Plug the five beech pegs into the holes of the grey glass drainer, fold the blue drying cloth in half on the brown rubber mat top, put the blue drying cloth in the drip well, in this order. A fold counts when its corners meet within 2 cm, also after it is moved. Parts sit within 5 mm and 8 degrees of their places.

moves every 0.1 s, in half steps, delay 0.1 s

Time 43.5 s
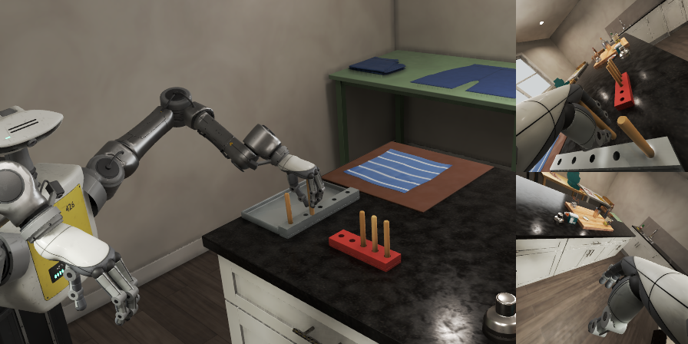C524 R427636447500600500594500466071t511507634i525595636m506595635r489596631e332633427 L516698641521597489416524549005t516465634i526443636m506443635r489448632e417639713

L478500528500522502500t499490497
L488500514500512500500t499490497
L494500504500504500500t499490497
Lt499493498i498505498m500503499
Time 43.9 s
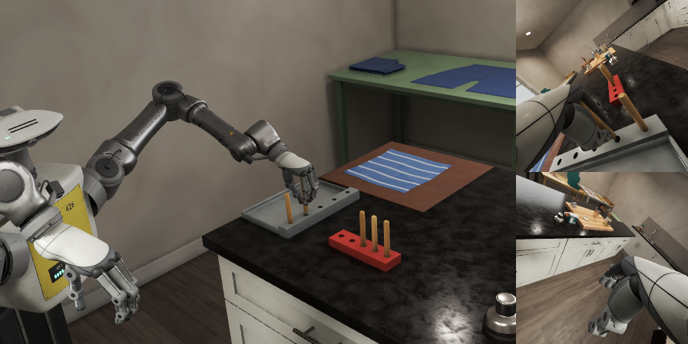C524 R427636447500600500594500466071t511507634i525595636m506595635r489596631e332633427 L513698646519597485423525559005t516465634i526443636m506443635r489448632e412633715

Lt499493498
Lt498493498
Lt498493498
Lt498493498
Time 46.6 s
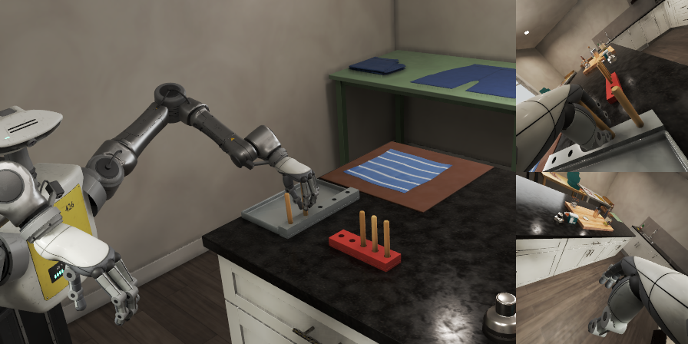C524 R426636447500600500594500466071t511507634i525595636m506595635r489596631e333633427 L512702646519597485423524559006t516466634i525444635m506444634r489448632e413635715

L500514500
L498516502t500501500i500498500m500498500r500498500
L498516502i500498500r500498500
L498516502t500503500i500496500m500495500r500495500
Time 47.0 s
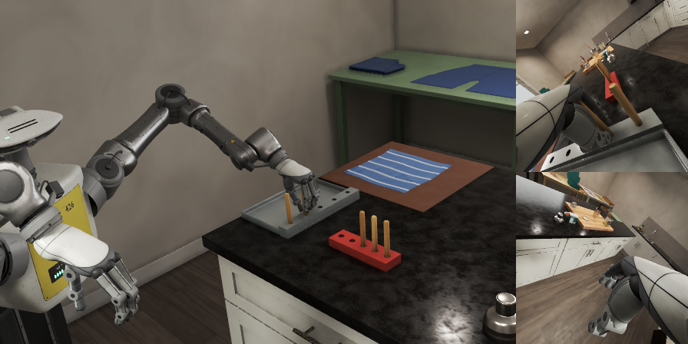C524 R426636446500600500594500466071t511507634i525595636m506595635r489596631e333633427 L513704645519597485423524559009t515468634i525442636m506443634r489447632e413636715

L498516500t499507499i500490499m500489500r500491500
L498518500t498510500i500485500m500485501r500486500
L498526502t498514500i500484500m500485501r500484500
L498532502t497520500i500486500m500486500r500482500
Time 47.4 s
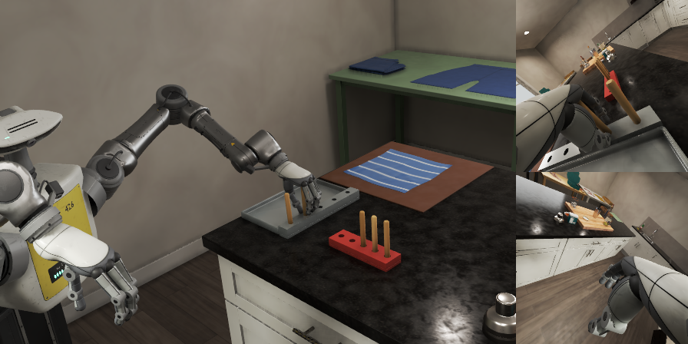C524 R426636446500600500594500466071t511507634i525595636m506595635r489596631e333633427 L513706645519597485423524559021t515470633i525433635m506432635r489438631e414637715

L500538502t496524500i500490500m500490500r500488500
L500540502t495527501r500490500
Lt495529502
Lt495530503
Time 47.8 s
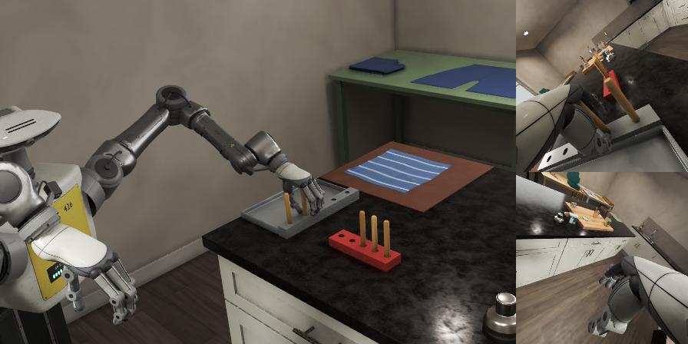C524 R426636446500600500594500466071t511507634i525595636m506595635r489596631e333633427 L512706645520597486424524560038t515472629i525418635m506418635r489420631e415637715

Lt495531503
Lt494533502
Lt494535502
Lt494537501
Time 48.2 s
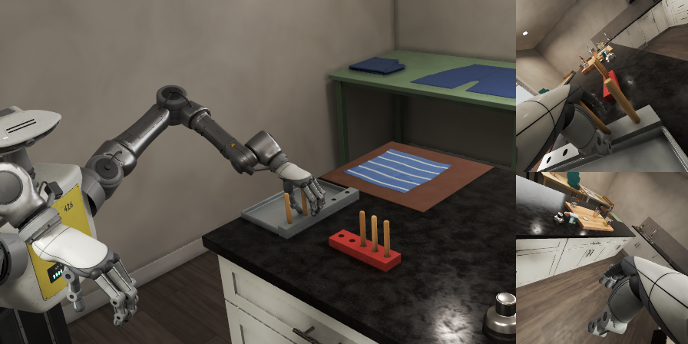C524 R426636446500600500594500466071t511507634i525595636m506595635r489596631e333633427 L513706645519597486424524560040t515474630i525417635m506418635r489417631e415637715

Lt494537501
L498538506t495530502i500501500m500501500r500502500
L498518506496492502500t497515503i500505500m500505500r500505500
L498492506496486500500t498508503i500508500m500508500r500505500
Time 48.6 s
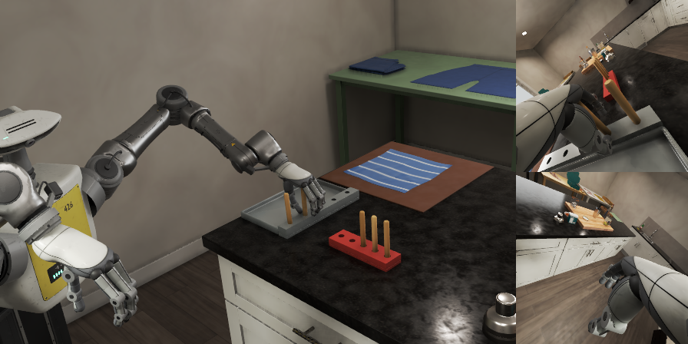C524 R426636446500600500594500466071t511507634i525595636m506595635r489596631e333633427 L513706645519597486424524561040t515474631i525417635m506418635r489418631e415637714

L500454506498480498500t499504502i500505500m500505500r500505500
L498414504498476498500t501494500i500505500m501505500r500505500
L494396500498474498500t502490500i500504500m501504500r500505500
L496398496500474498500t500498500i499502500m500501500
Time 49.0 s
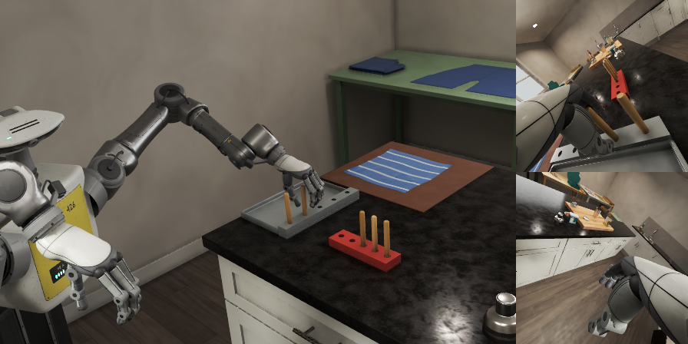C524 R427636447500600500594500466071t511507634i525595636m506595635r489596631e333633427 L513697646520597488416523550038t514478634i525424635m506425635r489424631e411634715

L506406490500472500500t500495499i499505499m500503499
L516418478500472500500t500499500i500501500m500501500
L527444462500468500500t500501500i500499500m500499500e562528479
L539470447500466502500t500497500i500501500m500501500
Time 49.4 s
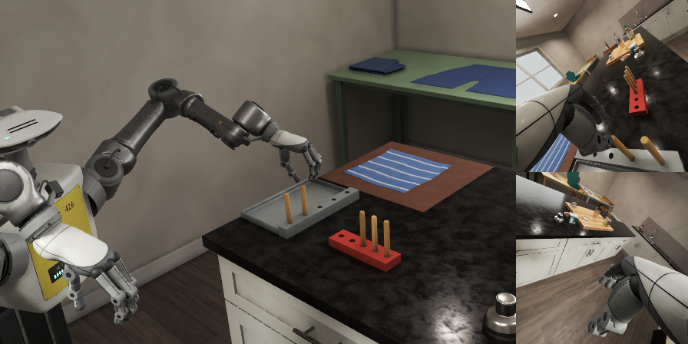C524 R426635447500600500594500466071t511507634i525595636m506595635r489596631e333633427 L514677643523597492408524531027t515472634i525429635m507428635r489427631e412632714

L549490433500464502500t500500501i500500501m500500501
L555502423502464502500t500500501i500499500m500499500
L557508419502464502500t500496500i500502500m500502500
L559510419502464502500t500498500i500500499m500501500
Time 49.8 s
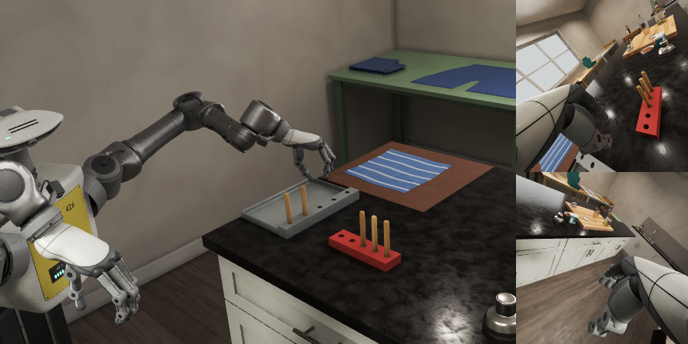C524 R427636447500600500594500466071t511507634i525595636m506595635r489596631e333633427 L525673630522598498403522505028t515472635i525428636m507428636r489428631e434642703

L559510419502464500500m500501500e600534390
L557510419502466500500i500499500e588522382
L557510421500466502500
L555510423500466502500
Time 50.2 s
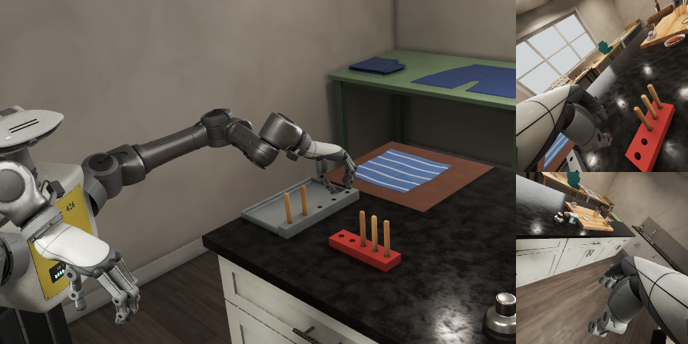C524 R427636447500600500594500466071t511507634i525595636m506595635r489596631e332633427 L537675613520598504404520479025t515470634i525429635m507429635r489428631e455649680

L545508435502472500500
L533506453502480500500
L516504478502488500500
hold
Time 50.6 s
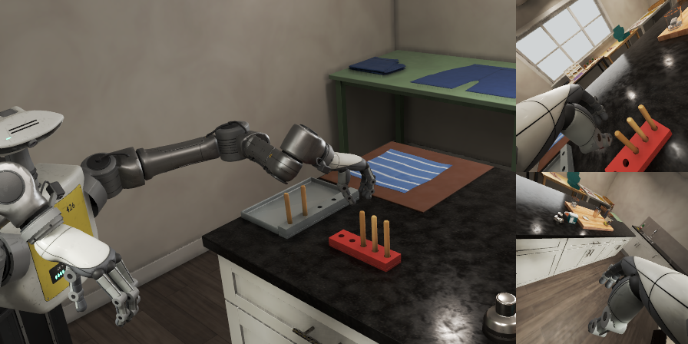C524 R427636446500600500594500466071t511507634i525595636m506595635r489596631e332633427 L548677599517598508411518459026t515470635i525428635m507429635r489428631e465652657

L498500502
hold
hold
hold
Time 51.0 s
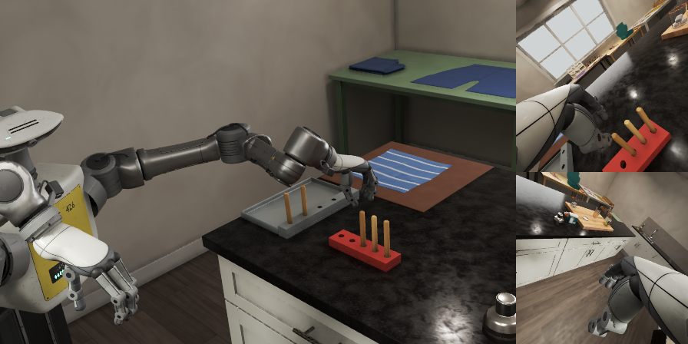C524 R426636446500600500594500466071t511507634i525595636m506595635r489596631e332633427 L548677599517598509412519457026t515470635i525428635m507429635r489428631e466652655

hold
L498498502
L498498504
L500498504
hold
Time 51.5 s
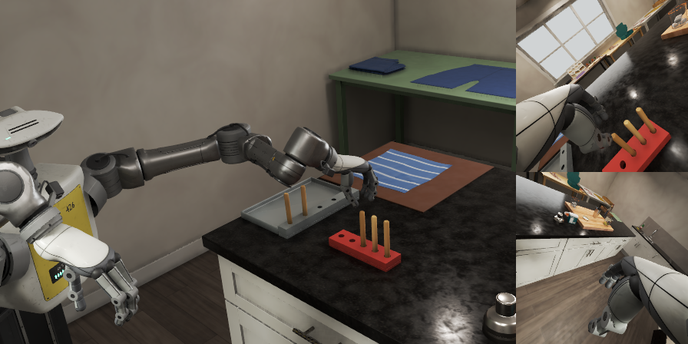C524 R426636446500600500594500466071t511507634i525595636m506595635r489596631e332633427 L548677599517598509411519457026t515470635i525428635m507429635r489428631e466652655

hold
hold
L498522504500500498500
L498548504500502496500
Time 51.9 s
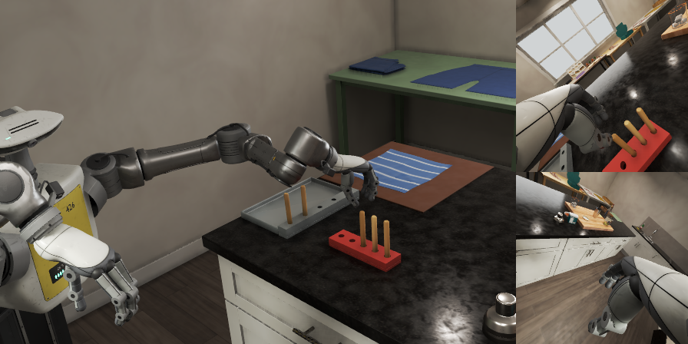C524 R427636446500600500594500466071t511507634i525595636m506595635r489596631e332633427 L548677599517598509412519457026t515470635i525428635m507429635r489428631e466652655

L498566504502502496500e498530508
L498574504502500496500
L498578502
L498578500500500496500
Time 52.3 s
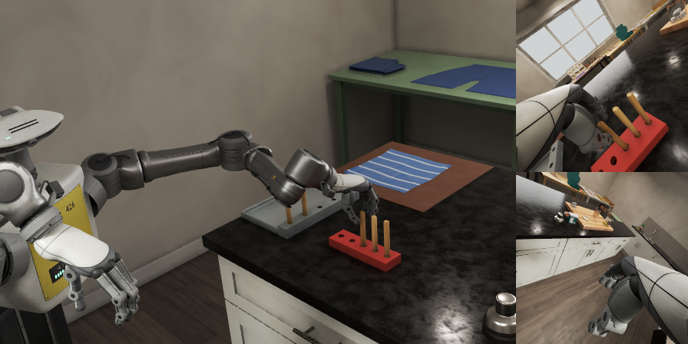C524 R427636446500600500594500466071t511507634i525595636m506595635r489596631e332633427 L548693599520598510412522458026t515470635i525428635m507429635r489428631e465658658

L498566502
L496552502500500498500t500497500i500501500m500502500r500502500
L496530502t501494500i500504500m500505500r500505500
L498512502r500505500
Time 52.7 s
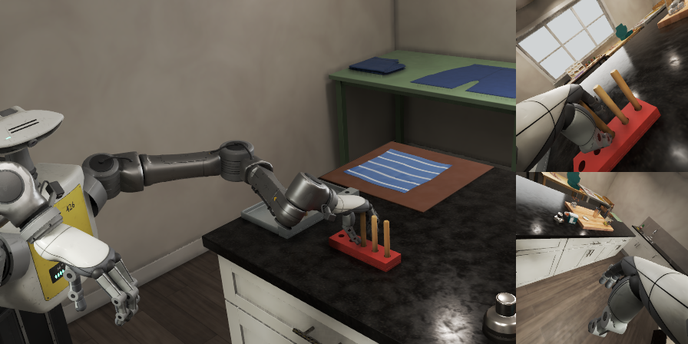C524 R427636446500600500594500466071t511507634i525595636m506595635r489596631e332633427 L548706599521597510412524458024t515469635i525429635m507430635r489429631e465667658

Lt500499500i500504500m500505500r500505500
Li500504500m500505500r500505500
Li500504500m500505500r500505500
Li500504500m500505500r500505500
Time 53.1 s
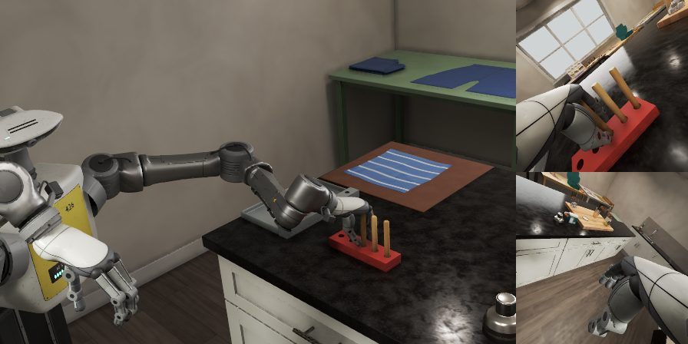C524 R426636446500600500594500466071t511507634i525595636m506595635r489596631e332633427 L548706599522597510412524458017t515468635i525434635m507436635r489435632e464668658

Li500504500m500505500r500505500
L498502502i500505500m500505500r500505500
Li500505500m500505500r500506500
Li500505500
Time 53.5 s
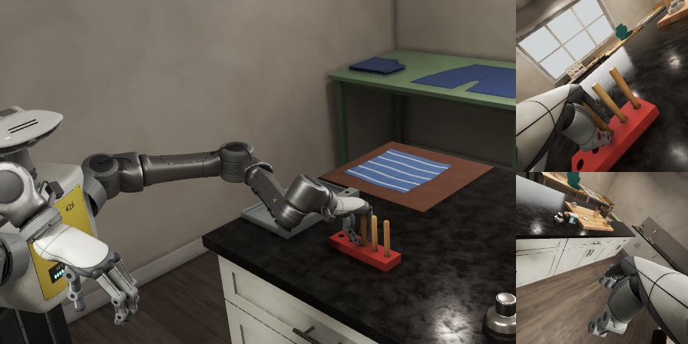C524 R426636446500600500594500466071t511507634i525595636m506595635r489596631e332633427 L548706599522597510412524458011t515468635i525440635m507442636r489441632e464668658

Li500505500
Lt501493498i500501499m500501499r500503500
Lt501488497i499503498m500502498
Lt502485496i499504497m500503498
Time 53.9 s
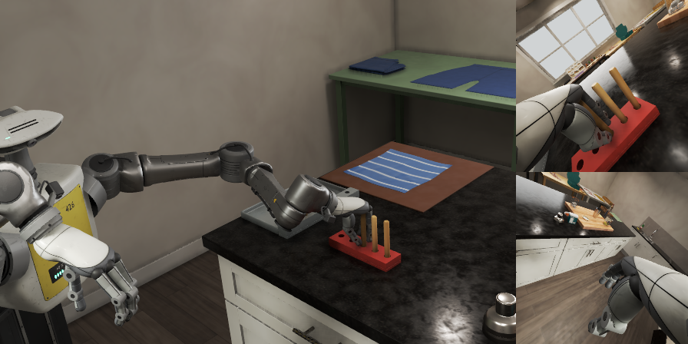C524 R426636446500600500594500466071t511507634i525595636m506595635r489596631e332633427 L548706599522597510412524458008t516467634i525442636m507444635r489446632e464668658

Lt501487497i499505498
Lt501487497i499506498r500501500
Lt501488497
L500498502t501488497m499504499
L500480502t501488497e504486494
L500458504t501488496e504476496
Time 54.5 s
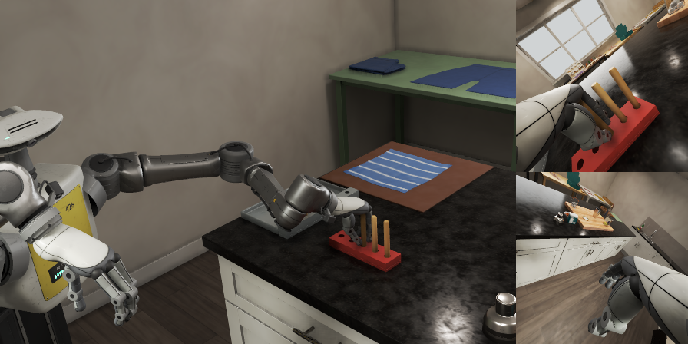C524 R426636446500600500594500466071t511507634i525595636m506595635r489596631e332633427 L548706599521597510412524458006t516465634i525442635m507444635r489448632e465668658

L496440508t501488496i498507497m500502498e502468502
L492436516500502500500t501489497
L489454532500514500500t500490497i498508497
L487476548500524500500t500490497
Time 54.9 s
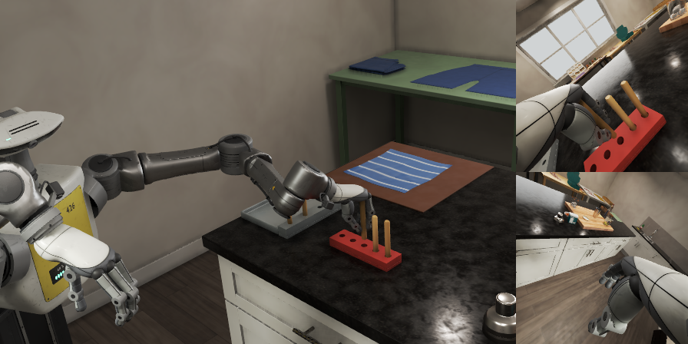C524 R427636446500600500594500466071t511507634i525595636m506595635r489596631e332633427 L548696600522597510412524459005t516464634i525440636m506445635r489448632e464661660

L481492562500530500500t500490497m500502499
L477498570500534500500t500490497
L477500574500536500500t500490497
L477500574498536500500t500490497e440474587
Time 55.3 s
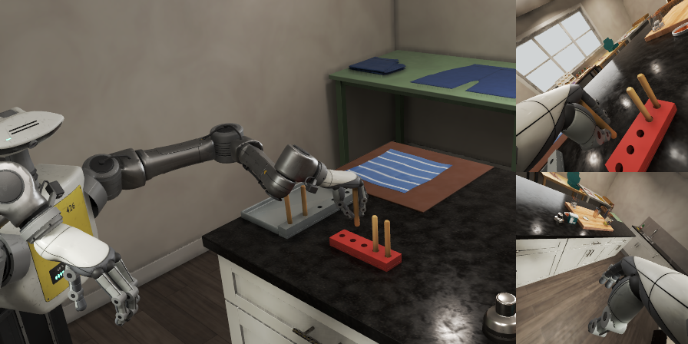C524 R427636446500600500594500466071t511507634i525595636m506595635r489596631e332633427 L545693612524597506405524479005t516464634i525440636m506445635r489448632e457658678

L477500574498534500500t500490497
L477500572498534500500t500490497i498509496
L477500572498536502500t500490497
L477500574500536502500t500490497
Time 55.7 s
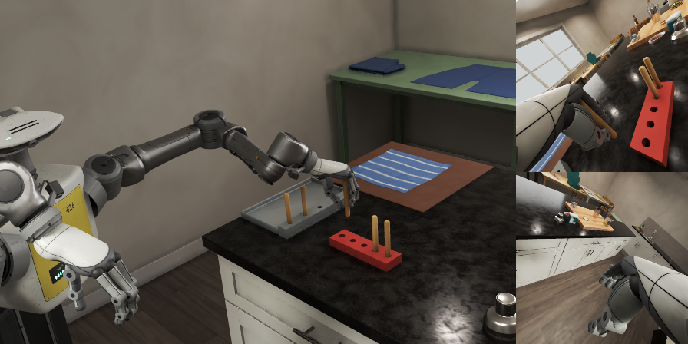C524 R426636447500600500594500466071t511507634i525595636m506595635r489596631e332633427 L540693628524597499403524504005t516464634i525441636m506445635r489448632e443653696

L477500572500534500500t500490497
L477500570498534500500t499490497
L475502568498534500500t499490497
L471504565498534500500t499490497
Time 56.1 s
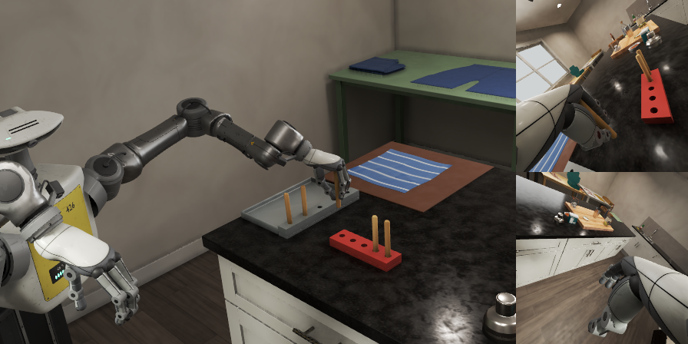C524 R427636447500600500594500466071t511507634i525595636m506595635r489596631e333633427 L536694643523597493408524530005t516464634i525440635m506445635r489448632e429645707

L465510555500534500500t499490497
L459512541500532500500t499490497m500502500
L460514525500526500500t499490497
L466512513500520502500t499490497
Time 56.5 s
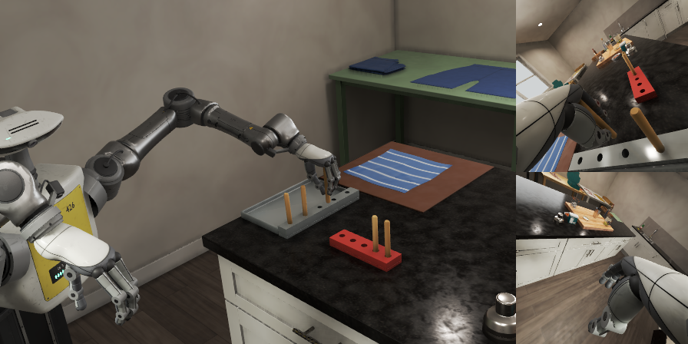C524 R427636447500600500594500466071t511507634i525595636m506595635r489596631e333633427 L529696655521597487418525552005t516464634i525440635m506445635r489448632e419638712

L480508504500512502500t499490497
L492502500t499490497
Lt499490497
Lt499490497
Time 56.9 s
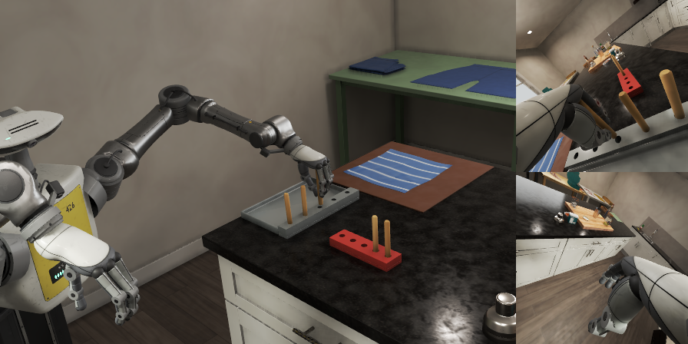C524 R427636447500600500594500466071t511507634i525595636m506595635r489596631e333633427 L525698657519597485423525559005t516464634i525441635m506445635r489448632e417636713

Lt499490497
Lt498490497
Lt498490497
Lt498490497
Lt498490497
L496498498t498490497
Lt498490497
Lt498490497
Lt498490497
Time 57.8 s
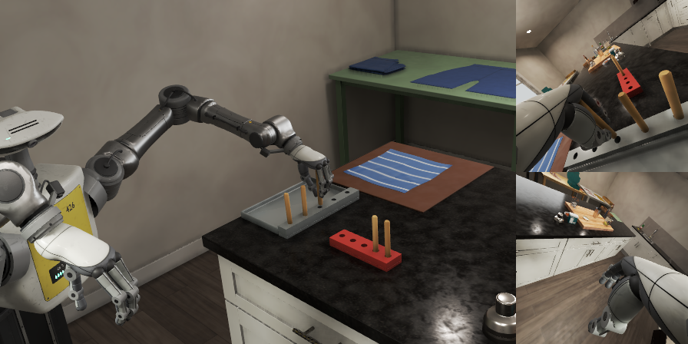C524 R427636447500600500594500466071t511507634i525595636m506595635r489596631e333633427 L524698656519597485423524559005t516464634i525441635m506445635r489448632e417636713

Lt498490497
L496500500t498490497
L492502502t498490497
L492504502t497490497
L494506502t497490497
L496508500t497490497
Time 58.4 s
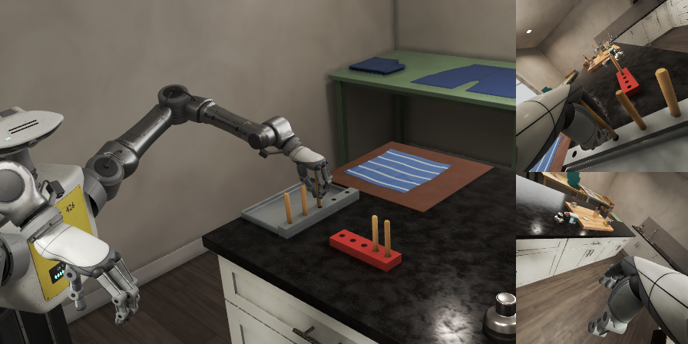C524 R427636447500600500594500466071t511507634i525595636m506595635r489596631e333633427 L523699657519597485423524559005t516464634i525441635m506445635r489448632e416636713

L498510500t497490497
L500512500t497490497
L500512500t497490497
L498510500t497491497
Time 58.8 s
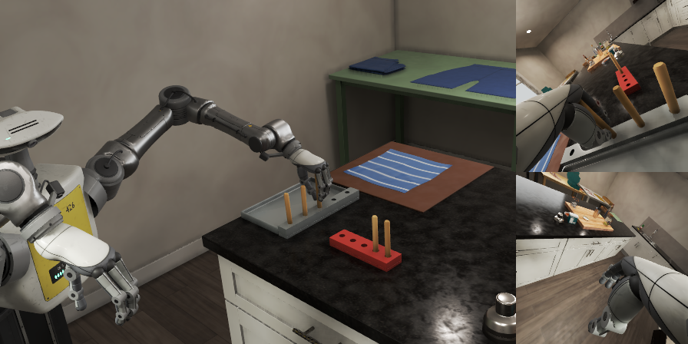C524 R427636447500600500594500466071t511507634i525595636m506595635r489596631e333633427 L524701657519597485423524559005t516464634i525441635m506445635r489448632e417637713

Lt497491497
Lt497491497
Lt497490497
Lt497490497
L496508500t498495499i499505499m500501500
L496510500t500501500i500500501m500500501
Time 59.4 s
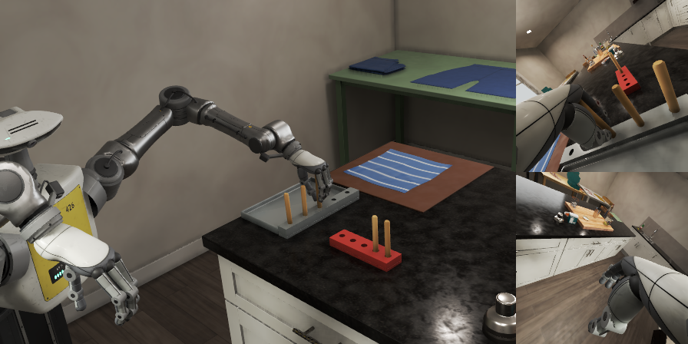C524 R426636447500600500594500466071t511507634i525595636m506595635r489596631e333633427 L524702657519597485423525559005t516464634i525441635m506445635r489448632e417637713

L498514500i500499500m500499500r500499500
L498516500
L498518500t500501500i500499499m500498499r500498500
L496518500r500498500
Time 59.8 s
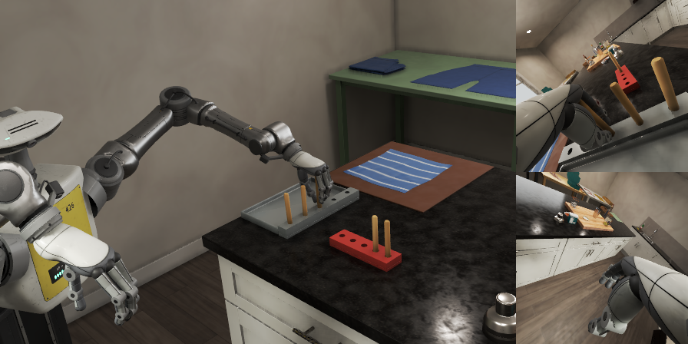C524 R426636447500600500594500466071t511507634i525595636m506595635r489596631e333633427 L524703657520597485423525559008t516466634i525439636m506444636r489447632e417638713

L496520500t499505500i500495500m500494500r500494500
L498520500t499508500i500491500m500487500r500491500
L498522500t498510500i500488500m500484499r500487500
L498524502t498510500i500488500m500483500r500485500
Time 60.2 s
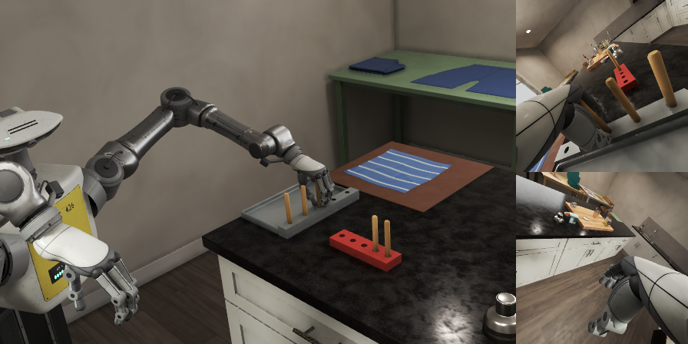C524 R426636446500600500594500466071t511507634i525595636m506595635r489596631e333633427 L524706656519597485423525559022t515472634i525433635m506435635r489440632e418639713

L498526502t498513500i500488500m500486500r500483500
L498532502t498511499i500491500
L498534502t499505500m500495500r500490500
Lt500499500
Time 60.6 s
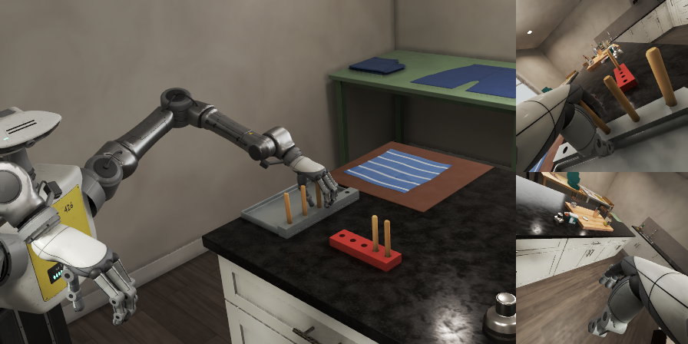C524 R426636446500600500594500466071t511507634i525595636m506595635r489596631e333633427 L524707656520597485423526559050t513485634i525419635m506418635r489421632e418639713

L498534504t501497500
Lt501496500
hold
hold
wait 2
